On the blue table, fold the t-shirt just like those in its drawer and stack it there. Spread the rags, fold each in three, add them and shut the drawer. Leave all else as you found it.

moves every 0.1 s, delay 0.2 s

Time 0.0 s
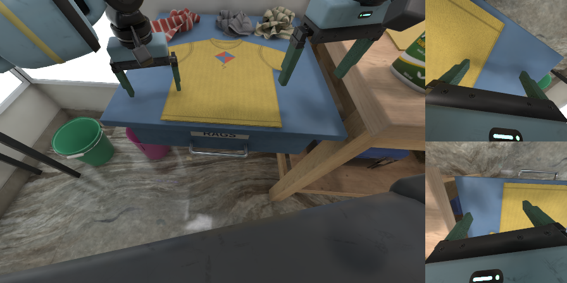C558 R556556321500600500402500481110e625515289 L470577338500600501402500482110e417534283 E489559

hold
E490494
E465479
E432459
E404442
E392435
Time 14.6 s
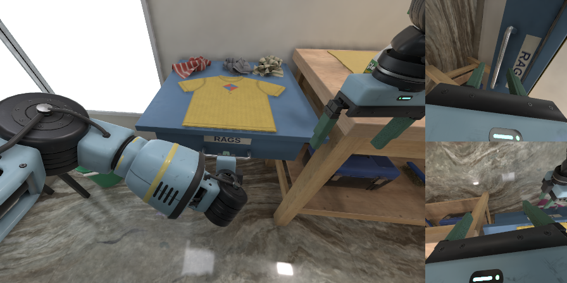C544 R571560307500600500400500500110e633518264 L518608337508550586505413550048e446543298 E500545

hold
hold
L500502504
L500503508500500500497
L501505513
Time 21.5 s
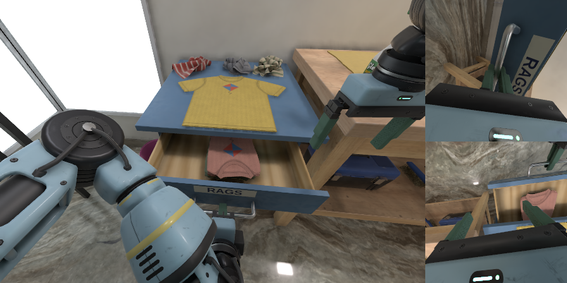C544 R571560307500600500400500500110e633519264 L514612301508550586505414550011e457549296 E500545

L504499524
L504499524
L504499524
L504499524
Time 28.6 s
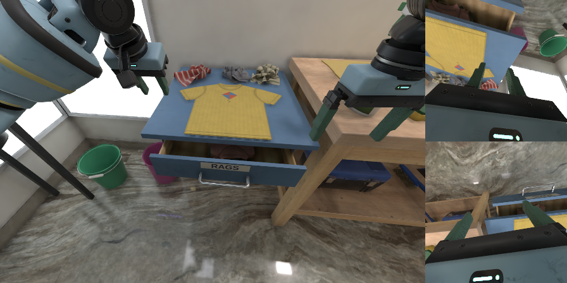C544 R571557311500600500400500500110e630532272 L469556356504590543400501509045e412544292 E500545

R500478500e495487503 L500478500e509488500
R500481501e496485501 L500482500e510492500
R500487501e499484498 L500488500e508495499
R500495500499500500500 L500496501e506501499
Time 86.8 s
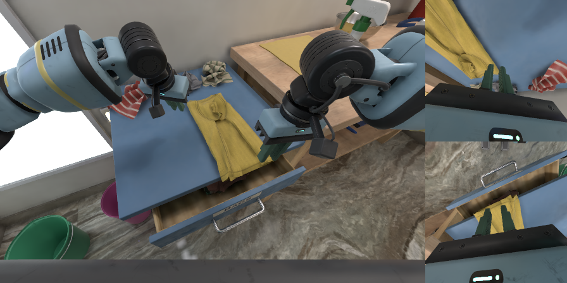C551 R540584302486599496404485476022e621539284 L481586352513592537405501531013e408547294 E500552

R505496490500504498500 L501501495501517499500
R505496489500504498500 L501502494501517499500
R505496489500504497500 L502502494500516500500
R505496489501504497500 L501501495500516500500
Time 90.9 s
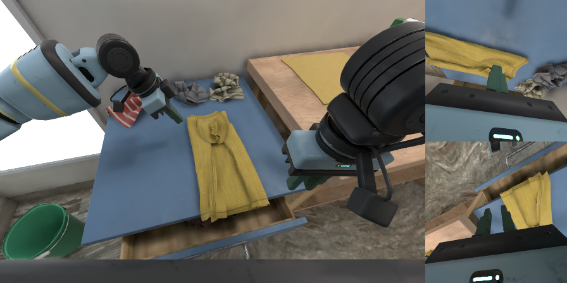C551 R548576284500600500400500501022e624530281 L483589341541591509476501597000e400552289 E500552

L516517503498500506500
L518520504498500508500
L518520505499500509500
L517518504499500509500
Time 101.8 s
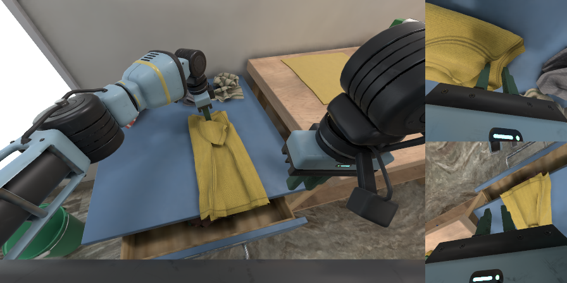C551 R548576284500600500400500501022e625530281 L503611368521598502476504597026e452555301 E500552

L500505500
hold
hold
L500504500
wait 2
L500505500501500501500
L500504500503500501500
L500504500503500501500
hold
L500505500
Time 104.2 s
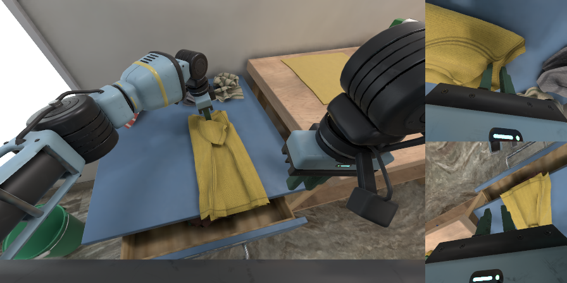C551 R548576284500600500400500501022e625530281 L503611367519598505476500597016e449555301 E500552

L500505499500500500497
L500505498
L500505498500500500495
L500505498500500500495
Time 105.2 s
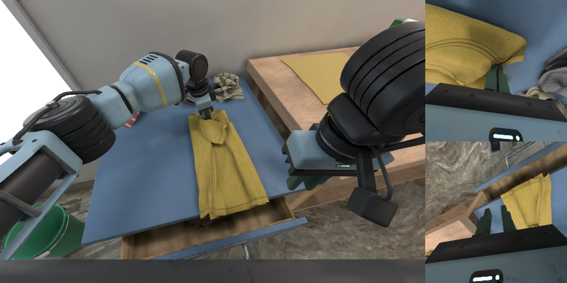C551 R548576284500600500400500501022e625530281 L503611366520598506476499597002e447556301 E500552

L499500498
L500494498499500500500
L500487498
L501481497
L501480497499500499500
L501481496
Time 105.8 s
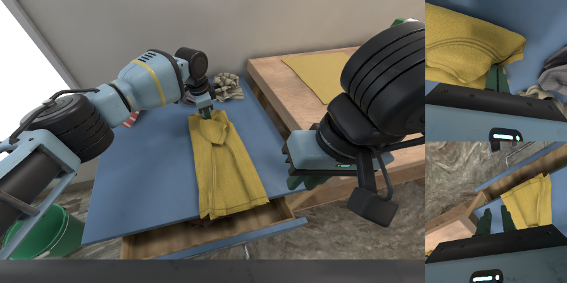C551 R548576284500600500400500501022e625530281 L503609365520598505476500597002e446555301 E500552

L501482495500500501500
L501481494502500502500
L502482492
L502483491502500501500
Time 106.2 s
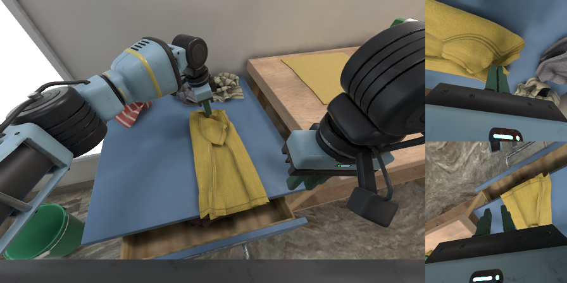C551 R548576284500600500400500501022e625530281 L504600364520598505476500597002e444551302 E500552

L502482490502500502500
L503482488
L504484487501500501500e494489501
L503485487502499502500
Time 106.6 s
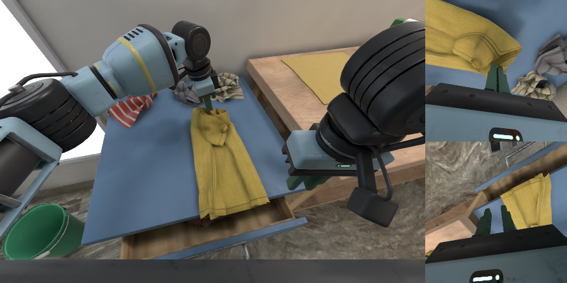C551 R548576284500600500400500501022e625530281 L505591359517598508476496597002e440547302 E500552

L503485486502499502500
L504487486502500501500
L504489486502500501500
L503490486502500502500
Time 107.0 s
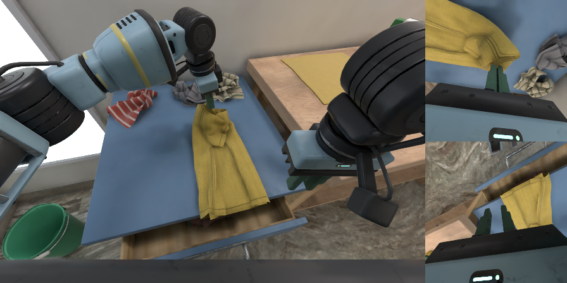C551 R548576284500600500400500501022e625530281 L506585353515598511475493597002e437543302 E500552

L504491486502500502500
L504492485502500502500
L504492485503500502500
L504491485503500503500
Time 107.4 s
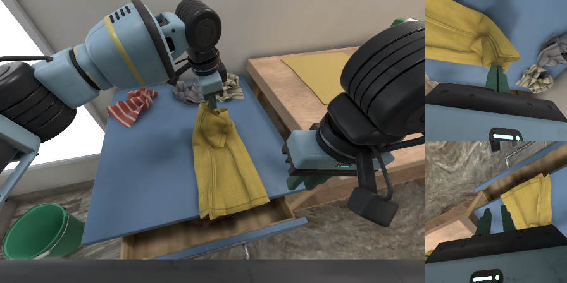C551 R548576284500600500400500501022e625530281 L508581348513598514475489596002e435542302 E500552

L504492484503500503500
L505493483503500502500
L504493483503499502500
L504493483502499502500
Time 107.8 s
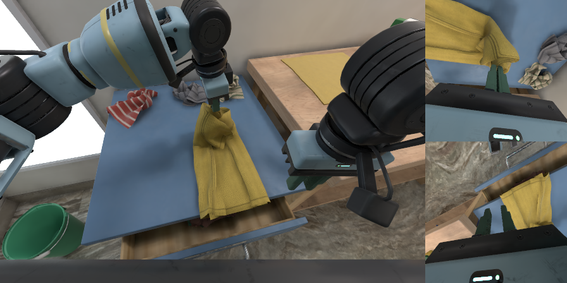C551 R548576284500600500400500501022e625530281 L510577340509598520476483596002e435539302 E500552

L505494482502500502500e503491500
L505494481503500502500
L505495480503500503500
L505496480503500503500
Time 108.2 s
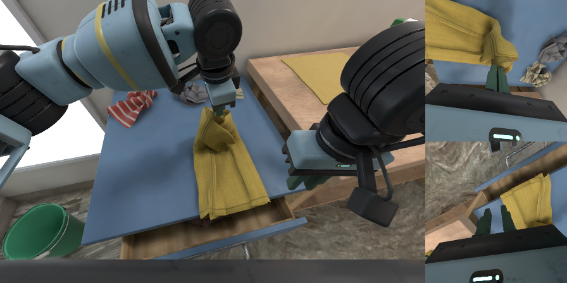C551 R548576284500600500400500501022e625530281 L512575333506597524475478594002e435536301 E500552

L506497480503500502500
L505497481502500502500
L504498484502499502500
L503499488
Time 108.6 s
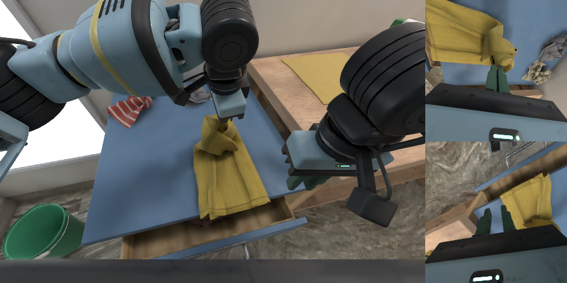C551 R548576284500600500400500501022e625530281 L514573325503596528476473593002e437535302 E500552

L502500494
hold
hold
hold
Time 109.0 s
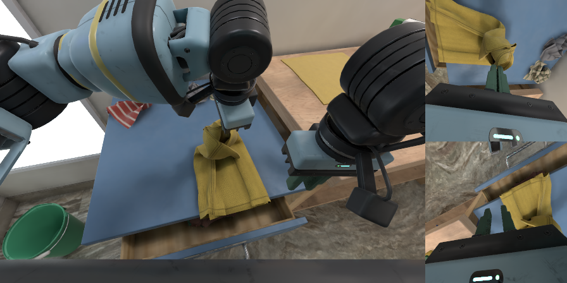C551 R548576284500600500400500501022e625530281 L515573320501595530476471593002e439534302 E500552

hold
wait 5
L501501496501500500500
L502502492502500501500
L503504488503500501500
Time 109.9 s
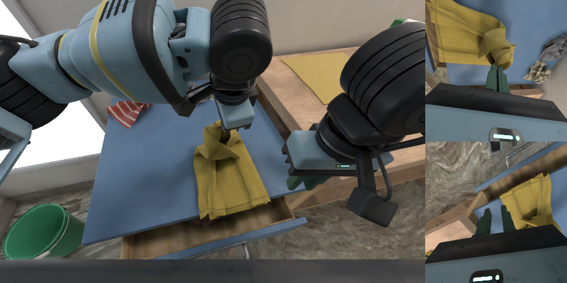C551 R548576284500600500400500501022e625530281 L515573320501595530476471593002e439534302 E500552

L504504485504500501500
L504505484504500501500e505497500
L504504484503500501500e506489499
L504504484503500501500e506484499
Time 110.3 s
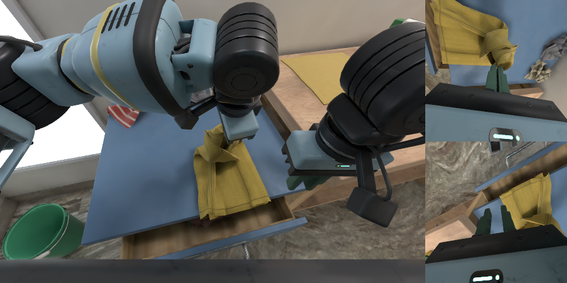C551 R548576284500600500400500501022e625530281 L516574316500594534476467591002e440534302 E500552

L504505484503500501500e507488499
L504505484503500501500
L504504484503500501500
L504505484503500501500
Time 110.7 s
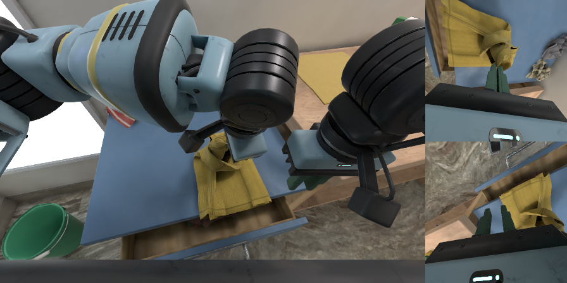C551 R548576283500600500400500501022e625530281 L518576309498592538476462590002e443529301 E500552

L504505485503500501500e512492498
L504504487503500500500e509486497
L502502491502500500500e507488497
Le502495499
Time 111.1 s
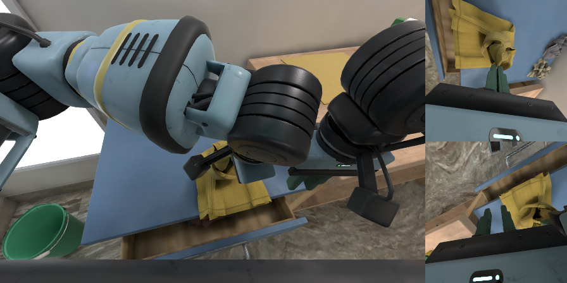C551 R548576284500600500400500501022e625530281 L520578301497590544477457587002e448526300 E500552

hold
hold
hold
L501500500
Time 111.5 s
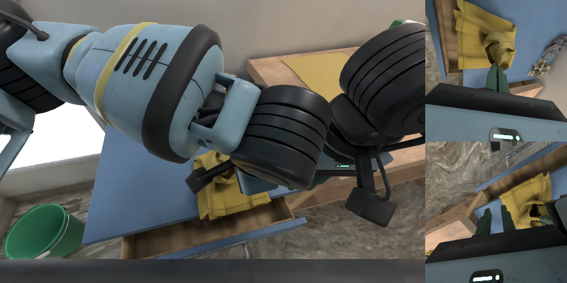C551 R548577284500600500400500501022e625530281 L520579300497589545477456587002e449525300 E500552

hold
L500500501 B499500500
L500500502 B498500501
L500500502 B497499501
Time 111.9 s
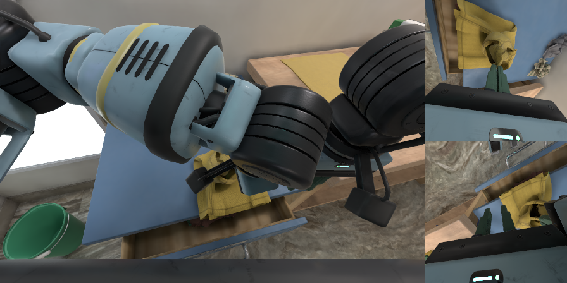C551 R548577284500600500400500501022e625530281 L520579300497590544477456587002e449525300 E500552

L500500503 B496499501
L500500504 B496499501
L499500505 B495498502
L499500506 B494498503
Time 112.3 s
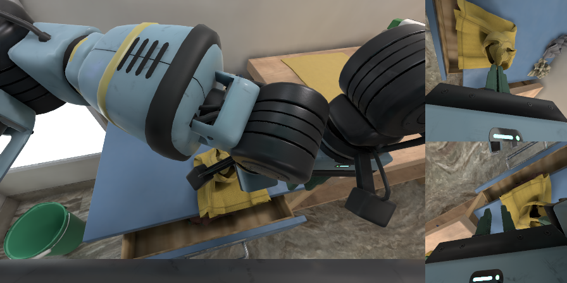C551 R548577284500600500400500501022e624530281 L520579301497590544477456587002e449525301 E500552

L500500507500501500500 B493498503
L500499508 B492498503
L499500509 B491497503
L500500509 B491497503
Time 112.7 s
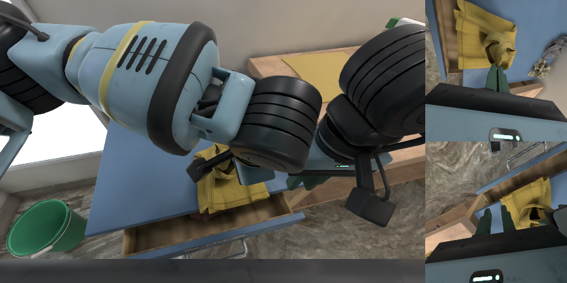C551 R548577284500600500400500501022e625530281 L520579304497590544478456587002e447525300 E500552

L500500510500501500500 B490497503
L500500511 B489497504
L499500511501501500500 B488497505
L500499511501501500500 B488496505
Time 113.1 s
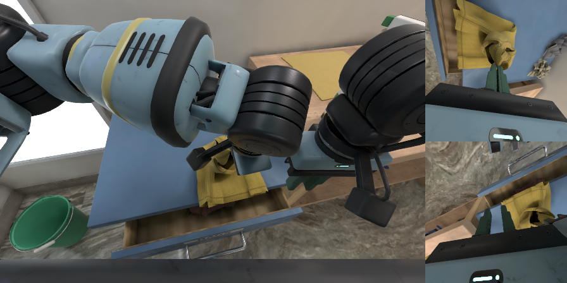C551 R548577284500600500400500501022e624530281 L520579308498590544478456587002e446526301 E500552

L500500512500501500500 B487496504
L500500514500501500500 B487496504
L500500514 B486496505
L500499514500501500500 B486495506
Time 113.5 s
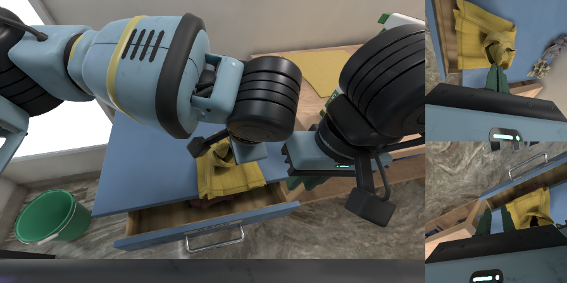C551 R548577284500600500400500501022e624530281 L520579313498590545480456588002e445526301 E500552

L500500514e496499500 B485495506
L500500515500501500500e496499500 B485495505
L500500515500502500500e496501500 B484496505
L500500515e499501500 B484496506
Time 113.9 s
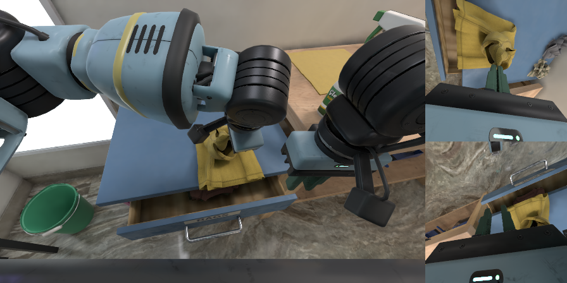C551 R548577284500600500400500501022e624531281 L520580320499590545481456588002e444527302 E500552

L500500516501501500500e499500500 B484495506
L501499516501501499500 B484495506
L501500517500501500500 B483495506
L500501517500501500500 B483495506
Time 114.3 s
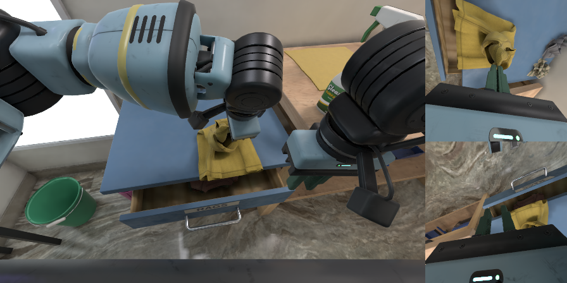C551 R548576284500600500400500501022e625530281 L520579326500589545483456588002e443527302 E500552

L500500516 B483495506
L500500516500502500500 B483495506
L501500517 B483495506
L501499516 B483495506
